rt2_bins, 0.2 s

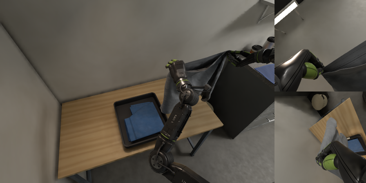R 679 -179 537, 97 25 1, 1 0 -100, 0, tips 14 46 123, 22 51 126, 4 52 127, -12 47 122, -27 48 109. L 681 177 534, 86 -9 -50, -49 4 -87, 0, tips 12 -43 123, 21 -48 125, 4 -51 127, -12 -47 122, -27 -49 109. Base. Camera 144 517 1029, 64 -16 -75, -28 -96 -4

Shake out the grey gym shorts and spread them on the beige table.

0 133 129 136 129 127 127 255 128 128 128 128 128 128 128 128 128 128 128 128 128 128 128 132 129 136 127 126 127 255 128 128 128 128 128 128 128 128 128 128 128 128 128 128 128 128 128 128
